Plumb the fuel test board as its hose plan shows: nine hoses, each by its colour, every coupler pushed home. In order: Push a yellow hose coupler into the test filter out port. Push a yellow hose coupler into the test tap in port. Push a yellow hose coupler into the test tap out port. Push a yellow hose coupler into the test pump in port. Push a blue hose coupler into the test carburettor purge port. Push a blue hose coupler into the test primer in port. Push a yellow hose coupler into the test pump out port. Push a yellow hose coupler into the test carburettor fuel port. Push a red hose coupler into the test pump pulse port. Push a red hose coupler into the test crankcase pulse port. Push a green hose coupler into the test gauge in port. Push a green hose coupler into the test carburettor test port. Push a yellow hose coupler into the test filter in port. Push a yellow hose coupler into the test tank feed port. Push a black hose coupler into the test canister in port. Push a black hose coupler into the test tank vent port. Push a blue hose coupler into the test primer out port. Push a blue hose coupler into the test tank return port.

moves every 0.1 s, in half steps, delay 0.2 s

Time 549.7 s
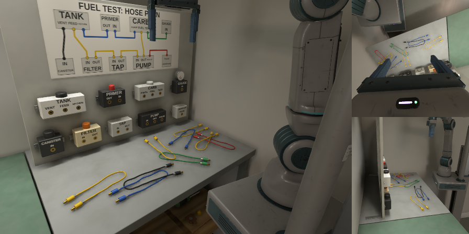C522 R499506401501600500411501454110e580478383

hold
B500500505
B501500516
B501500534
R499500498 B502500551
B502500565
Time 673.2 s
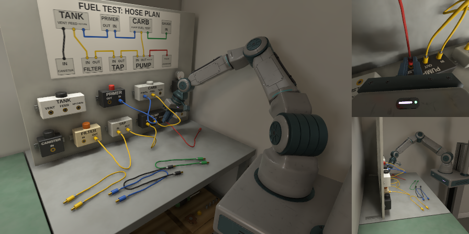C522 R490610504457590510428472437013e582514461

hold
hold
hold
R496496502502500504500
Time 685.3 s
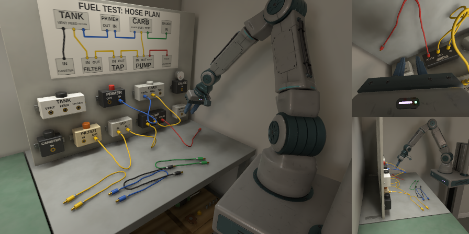C522 R523594497468587538409483463029e583479429

R537548546492568484500
R525550546494566487500
R517562543496552491500
R510572538496534493500
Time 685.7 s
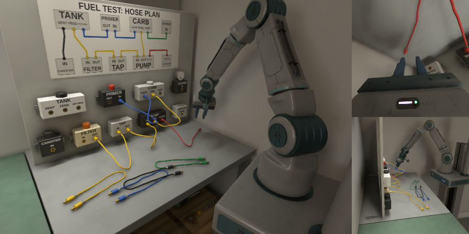C522 R537604506496592539400494502029e568483432

R505572529498516496500
R502560521
R502534513
R500512504500500500500
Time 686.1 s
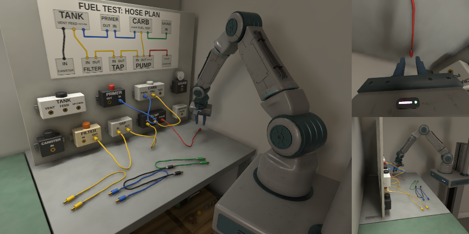C522 R540617514510593536404500529029e557494441

hold
hold
R498502501
R498508505500506500500
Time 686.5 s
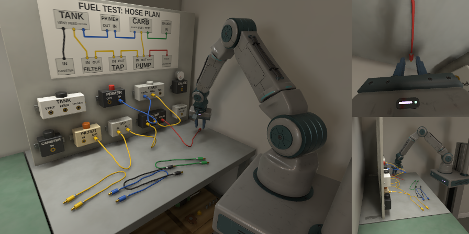C522 R540621515511593536404500529029e555498443

R498516510500512500500
R500522513500514500500
R500522513500512500500
R500518509502508499500
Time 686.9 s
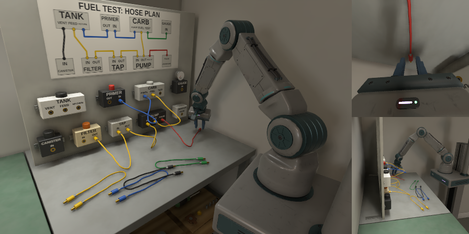C522 R540623516512593535406500534029e554499444

R499516503
R500512500
R500508500
hold
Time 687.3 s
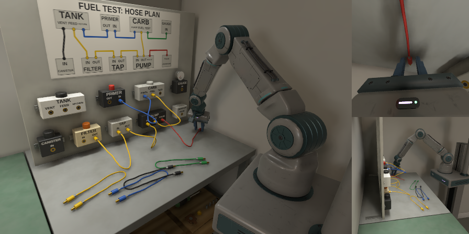C522 R539627518515592535408500538029e550503446

hold
R500500500498500501471
hold
hold
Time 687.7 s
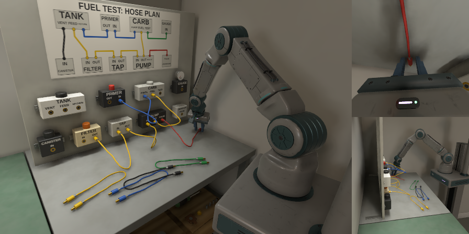C522 R540628518515592535408500538028e550504446

hold
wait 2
R500472500
R501444497502498499500
R499420489502484499500e542444468
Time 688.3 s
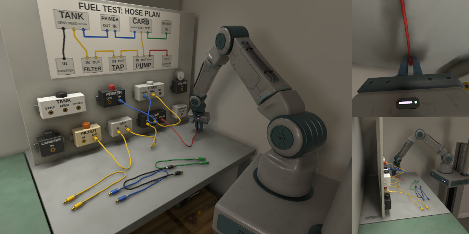C522 R540628518514593534408500538013e551504447

R498418479500466500500
R494424474499448498500
R488434477500438500500
R472448498502432499500
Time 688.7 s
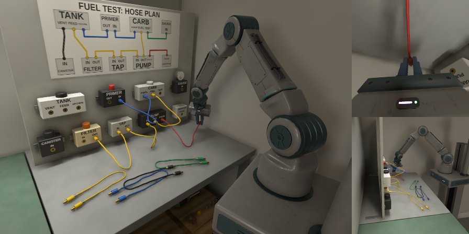C522 R539614516511592537404500528013e558494441

R458458523502430499500
R447482542500430500500
R446504545500430500500
R449520541501434502500
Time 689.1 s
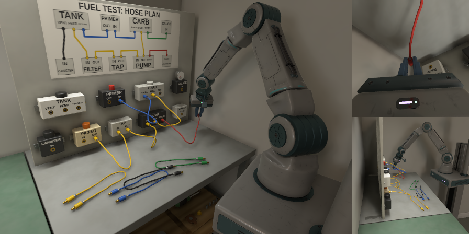C522 R534603515494592539401501483013e572488438

R454528537501440502500
R463538530500460500500e532566555
R474542524500480500500
R484528513
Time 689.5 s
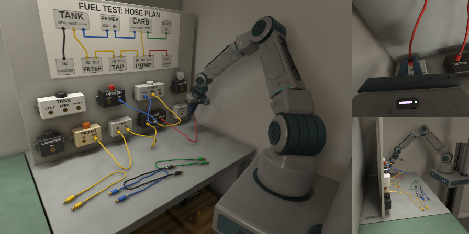C522 R524605523477592532419500442013e584498451

R494510505503498501500
hold
hold
hold
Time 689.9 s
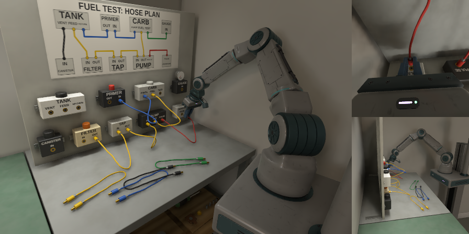C522 R520611527474592530425500434013e585506456

R498500501
R495500503
R492500506
R491500509
R491498509
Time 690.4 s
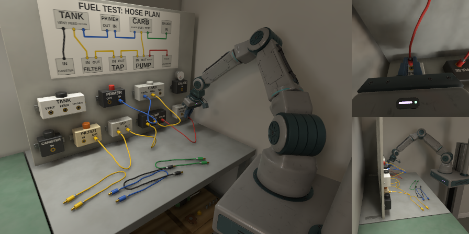C522 R520611527474592530425500434013e584506456

R493500508
R493500508
R494500510
R491500509
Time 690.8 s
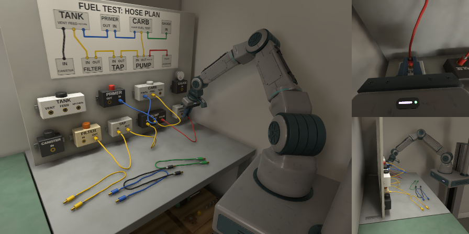C522 R518611528474592530425500434013e583507457

R489500510
R488500513
R488500515
R488500515
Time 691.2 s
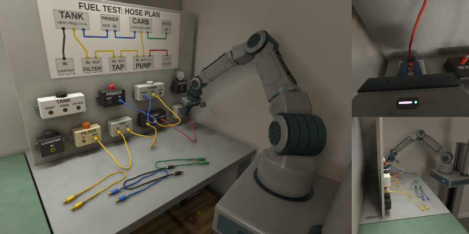C522 R517611530475592530425500434013e582508458

R484500517
R483502520
R479502522
R499502503500500500500
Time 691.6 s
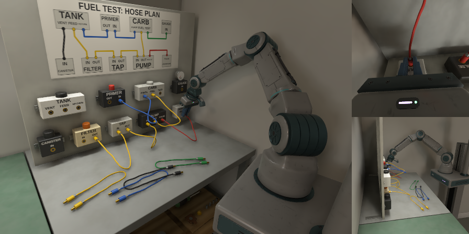C522 R517611530475592529425500434013e582510459

R499502503501500502500
hold
R496502502
hold
